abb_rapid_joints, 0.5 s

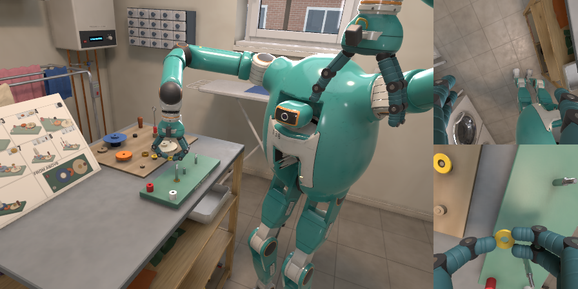R joints 86 73 -84 110 91 -74 -81, 437 -263 71, 1 0 -100, -71 70 -1, 17, tips 0 -20 130, 12 15 130, -12 14 130. L joints 116 79 -66 96 118 -115 141, 395 279 405, 0 0 -100, 0 -100 0, 126, tips 0 75 145, 12 -74 147, -12 -74 147. Torso joints 480. Base. Camera 899 482 540, -61 -67 -42, -76 65 5
T_ROB_R: MoveAbsJ [86.3,73.1,-83.7,109.5,91.4,-74.4,-80.5], vmax, fine, tool0;
T_ROB_R: g_MoveTo 17.1;
T_ROB_R: Set_thumb [0.0,-19.8,129.7];
T_ROB_R: Set_index [11.5,14.5,130.3];
T_ROB_R: Set_middle [-11.5,14.2,130.2];
T_ROB_L: MoveAbsJ [115.9,78.8,-65.9,95.6,118.5,-115.1,140.7], vmax, fine, tool0;
T_ROB_L: g_MoveTo 126.1;
T_ROB_L: Set_thumb [0.0,75.1,145.4];
T_ROB_L: Set_index [11.5,-74.1,146.5];
T_ROB_L: Set_middle [-11.5,-74.1,146.5];
Set_torso [480.1];
Set_base [0.0,0.0,0.0];

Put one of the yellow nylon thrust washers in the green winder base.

T_ROB_R: MoveAbsJ [87.7,69.4,-84.5,115.0,90.1,-74.5,-71.1], vmax, fine, tool0;
T_ROB_R: g_MoveTo 2.5;
T_ROB_R: Set_thumb [0.0,-15.6,127.6];
T_ROB_R: Set_index [11.5,10.7,128.6];
T_ROB_R: Set_middle [-11.5,10.6,128.7];
T_ROB_L: MoveAbsJ [115.6,78.7,-66.1,95.5,118.4,-114.9,140.6], vmax, fine, tool0;
Set_torso [481.1];
Set_base [-0.1,0.0,0.0];
